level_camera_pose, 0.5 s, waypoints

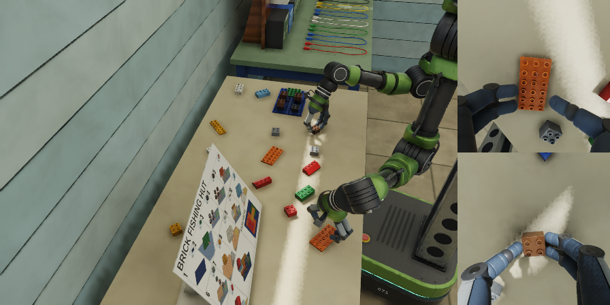R 311 959 1190, 0 100 0, 83 0 56, 30, tips 0 -24 146, 12 24 147, -12 24 147. L 256 948 674, 0 100 0, -68 0 73, 38, tips 0 28 130, 12 -27 131, -12 -27 131. Base. Camera 1724, -3 67 74, 100 4 0
R578740548500600500583500556030t500500500i500500500m500500500 L564737419500600500432500573038t500500500i500500500m500500500 B500500500

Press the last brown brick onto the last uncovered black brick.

R577736549500600500583500556011t500523490i500480493m500480494
